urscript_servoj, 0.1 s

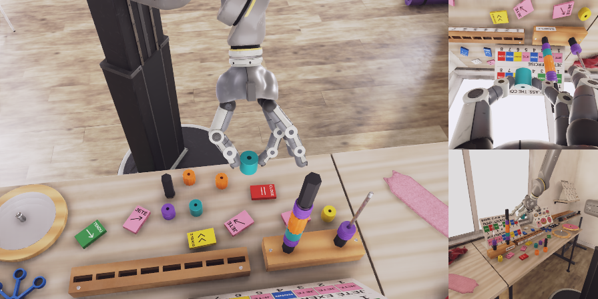R joints 16 29 -19 132 31 -15 -87, 465 -349 326, 31 -48 -82, 85 53 0, 30, tips 0 -28 175, 30 96 176, 0 25 177, -30 96 176. Torso joints 980. Base. Camera 609 -735 896, -27 53 -80, 89 46 0
servoj([0.2876, 0.5107, -0.3309, 2.3097, 0.5384, -0.2657, -1.5181])
rq_move(205)
set_thumb([0.000, -0.028, 0.175])
set_index([0.030, 0.096, 0.176])
set_middle([0.000, 0.025, 0.177])
set_ring([-0.030, 0.096, 0.176])
set_torso([0.980])
set_base([0.000, 0.000, 0.0000])

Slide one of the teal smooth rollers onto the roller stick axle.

servoj([0.1055, 0.5552, -0.4304, 2.2348, 0.7239, -0.1918, -1.6298])
rq_move(229)
set_thumb([0.000, -0.019, 0.173])
set_index([0.030, 0.095, 0.176])
set_middle([0.000, 0.012, 0.173])
set_ring([-0.030, 0.095, 0.176])
